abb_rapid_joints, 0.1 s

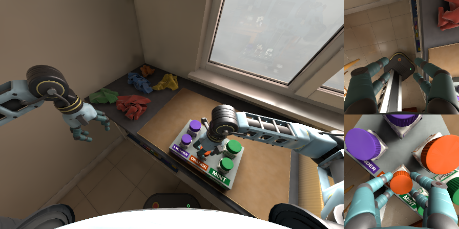R joints 59 53 -72 136 -108 97 -25, 320 -146 97, 0 1 -100, 25 -97 -1, 33, tips 18 -25 131, 19 24 131, -19 21 131, -19 -22 131. L joints 81 81 -73 129 -86 97 1, 364 296 193, 0 0 -100, 68 -73 1, 51, tips 19 34 131, 19 -34 131, -19 -34 131, -19 34 131. Torso joints 637. Base. Head 0 51. Camera 129 0 581, 63 0 -78, 0 -100 0
T_ROB_R: MoveAbsJ [59.2,53.1,-72.4,136.2,-107.9,97.2,-25.2], vmax, fine, tool0;
T_ROB_R: g_MoveTo 33.2;
T_ROB_R: Set_thumb [18.2,-25.3,130.8];
T_ROB_R: Set_index [18.6,24.1,131.1];
T_ROB_R: Set_middle [-18.6,20.9,131.4];
T_ROB_R: Set_ring [-18.6,-21.7,131.3];
T_ROB_L: MoveAbsJ [81.4,81.2,-73.0,129.5,-85.8,97.0,1.1], vmax, fine, tool0;
T_ROB_L: g_MoveTo 51.4;
T_ROB_L: Set_thumb [18.6,33.5,131.0];
T_ROB_L: Set_index [18.6,-34.1,131.3];
T_ROB_L: Set_middle [-18.6,-33.9,131.4];
T_ROB_L: Set_ring [-18.6,33.8,131.1];
Set_torso [636.7];
Set_base [0.0,0.0,0.0];
Set_head [-0.1,50.9];

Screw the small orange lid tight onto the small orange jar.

T_ROB_R: MoveAbsJ [56.1,52.8,-69.6,136.3,-109.3,98.6,10.2], vmax, fine, tool0;
T_ROB_R: g_MoveTo 13.2;
T_ROB_R: Set_thumb [18.2,-7.3,124.8];
T_ROB_R: Set_index [18.6,-2.9,120.1];
T_ROB_R: Set_middle [-18.6,-3.1,120.4];
T_ROB_R: Set_ring [-18.6,4.3,120.3];
T_ROB_L: g_MoveTo 51.5;
T_ROB_L: Set_thumb [19.1,33.4,130.8];
T_ROB_L: Set_index [18.6,-34.0,131.4];
T_ROB_L: Set_middle [-18.6,-33.8,131.5];
T_ROB_L: Set_ring [-18.6,33.7,131.2];
Set_base [0.0,0.1,0.0];
